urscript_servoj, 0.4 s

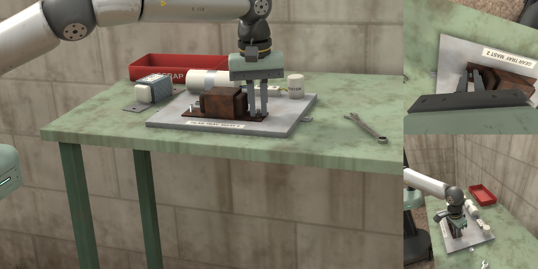R joints -18 62 40 47 -35 80 -63, 628 377 912, 0 0 -100, -94 -34 0, 12. Torso joints 465. Camera 1071 -877 1388, -39 84 -37, 92 39 -8
servoj([-0.3093, 1.0798, 0.7035, 0.8276, -0.6181, 1.3906, -1.0996])
rq_move(227)
set_torso([0.465])

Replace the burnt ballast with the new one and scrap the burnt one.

servoj([-0.2678, 1.1180, 0.8498, 0.8225, -0.7494, 1.4310, -1.9861])
rq_move(254)
set_torso([0.464])
